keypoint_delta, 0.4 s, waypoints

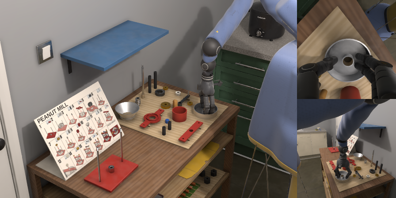R 290 1297 2097, 0 100 0, 21 0 -98, 49, tips 0 -37 176, 15 35 178, -15 35 178. Base. Camera 2129, -1 51 86, 100 1 0

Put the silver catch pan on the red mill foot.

R500502498502500494498501511t500505500i500496500m500495500 B500500500
